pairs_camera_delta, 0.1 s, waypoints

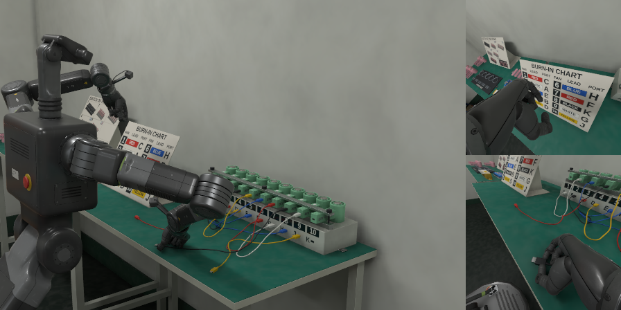R -231 305 1958, -50 78 36, 30 -24 92, 4, tips 18 33 106, 18 60 108, 7 44 66, -10 41 58, -21 41 53. L -420 -128 2335, 26 96 13, -4 14 -99, 13, tips 17 -27 107, 17 -67 108, 7 -43 74, -10 -40 66, -22 -40 59. Base. Camera 776, 1 -97 -25

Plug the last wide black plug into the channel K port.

R: position x=+1 y=-13 z=-4 rotation rx=-0.1 ry=+0.1 rz=+0.0 grip=-4 thumb thumb_x=+0 thumb_y=+3 thumb_z=-2 index index_x=+1 index_y=-6 index_z=-3 middle middle_x=+0 middle_y=+1 middle_z=-3 ring ring_x=-1 ring_y=+1 ring_z=-2 little little_x=+0 little_y=+0 little_z=+0 | L: position x=+0 y=+0 z=+1 rotation rx=+0.3 ry=-0.2 rz=+0.1 grip=+1 thumb thumb_x=+0 thumb_y=+0 thumb_z=+0 index index_x=+0 index_y=+0 index_z=+0 middle middle_x=+0 middle_y=+0 middle_z=+0 ring ring_x=+0 ring_y=+0 ring_z=+0 little little_x=+0 little_y=+0 little_z=+0 | base forward=+0 left=+0 turn_left=+0.0
